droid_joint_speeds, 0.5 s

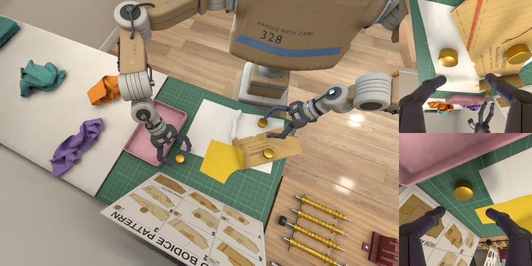R joints 103 46 -105 76 -54 19 -16, 549 -301 841, 30 40 -87, -79 62 1, 65, tips 0 -41 146, 0 41 147. L joints 87 26 -84 119 -58 -14 11, 358 2 843, 15 -60 -79, 97 25 0, 62, tips 0 40 146, 0 -39 146. Torso joints 386. Base. Camera 674 -142 1522, -32 -15 -94, -24 97 -7

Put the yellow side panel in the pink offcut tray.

[-0.03, -0.19, 0.18, 0.36, -0.18, -0.63, 1.04, 0.49, 0.000, 0.000, 0.000, 0.000, 0.000, 0.000, 0.01, 0.07, 0.02, -0.56, 0.06, 0.32, -0.47, 0.51, 0.000, 0.000, 0.000, 0.000, 0.000, 0.000, 0.000, 0.000, 0.000, 0.000]
